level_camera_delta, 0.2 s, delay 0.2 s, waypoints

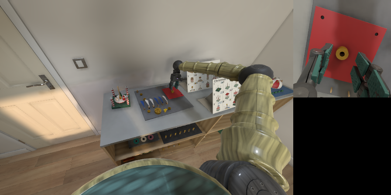R 274 597 808, 1 100 -1, -95 1 -31, 48. Base. Head -21 42. Camera 1488, 0 68 74, 100 0 0

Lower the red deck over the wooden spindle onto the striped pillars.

R499509500 B500500500
